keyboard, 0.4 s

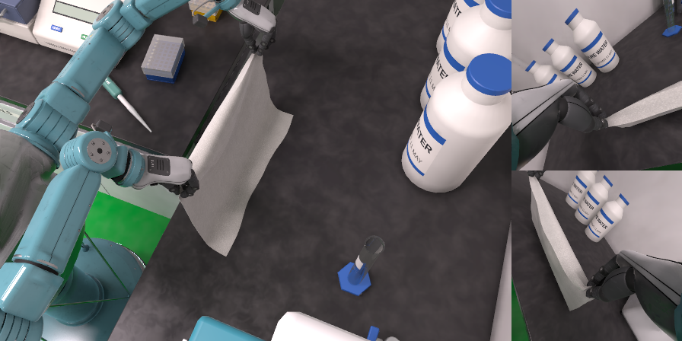R -173 819 388, 6 100 1, 99 -6 11, 0, tips 15 37 126, 22 50 125, 5 48 126. L -20 819 741, 1 100 0, -99 1 13, 0, tips 15 -35 126, 22 -48 125, 5 -47 126. Camera 1037, -3 89 46, 100 4 0

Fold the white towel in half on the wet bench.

R> d9 r54 s4 l1 L> d9 r53 s4
